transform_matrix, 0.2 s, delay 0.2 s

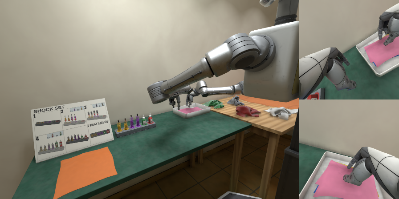R 700 -82 88, 8 22 -97, 96 -27 2, 12, tips 15 31 135, 17 71 136, 7 47 81, -11 44 71. L 642 106 117, -11 -8 -99, -99 1 10, 38, tips 12 -14 134, 16 -89 135, 7 -47 81, -11 -44 71. Base. Camera -235 786 482, 87 -43 -25, -45 -89 -6
right matrix: 0.255 0.963 0.084 0.700 0.938 -0.267 0.222 -0.082 0.236 0.022 -0.972 0.088; gripper: 0.012; thumb: 0.015 0.031 0.135; index: 0.017 0.071 0.136; middle: 0.007 0.047 0.081; ring: -0.011 0.044 0.071
left matrix: -0.006 -0.994 -0.105 0.642 -0.996 0.015 -0.084 0.106 0.085 0.104 -0.991 0.117; gripper: 0.038; thumb: 0.012 -0.014 0.134; index: 0.016 -0.089 0.135; middle: 0.007 -0.047 0.081; ring: -0.011 -0.044 0.071
base: 0.000 0.000 0.000

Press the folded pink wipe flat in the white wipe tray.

right matrix: 0.340 0.918 0.206 0.700 0.893 -0.384 0.234 -0.049 0.294 0.104 -0.950 0.081; thumb: 0.016 0.030 0.135; index: 0.016 0.071 0.136; middle: 0.007 0.047 0.080
left matrix: -0.008 -0.996 -0.091 0.613 -0.996 0.016 -0.089 0.146 0.090 0.090 -0.992 0.118; thumb: 0.012 -0.013 0.134; ring: -0.011 -0.044 0.072
